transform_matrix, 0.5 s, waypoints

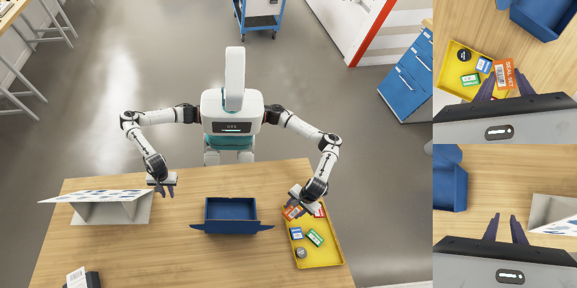R 477 -313 960, 17 0 -99, 0 -100 0, 30. L 533 294 921, 9 -10 -99, -76 -65 0, 53. Base. Camera 823 -41 1960, -54 -3 -84, -3 100 -2
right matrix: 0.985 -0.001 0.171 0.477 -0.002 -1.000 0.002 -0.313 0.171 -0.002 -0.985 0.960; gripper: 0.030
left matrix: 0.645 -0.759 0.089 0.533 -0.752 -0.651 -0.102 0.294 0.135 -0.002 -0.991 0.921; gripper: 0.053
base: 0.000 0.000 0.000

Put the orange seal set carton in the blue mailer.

right matrix: 0.985 -0.001 0.171 0.477 -0.002 -1.000 0.002 -0.313 0.171 -0.003 -0.985 0.960
left matrix: 0.946 -0.298 0.129 0.558 -0.295 -0.955 -0.040 0.104 0.135 0.000 -0.991 0.919; gripper: 0.043
